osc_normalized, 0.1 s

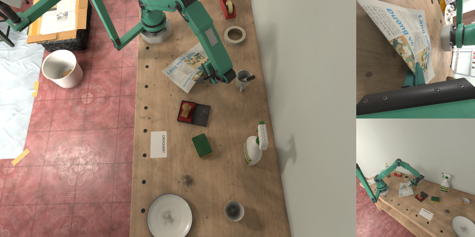R 373 -39 41, -77 8 -64, -64 7 77, 2. Camera 821 -550 1108, -30 21 -93, 72 69 -8

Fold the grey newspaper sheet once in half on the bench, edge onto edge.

[0.005, -0.001, -0.006, 0.000, 0.000, 0.000, 0.49]
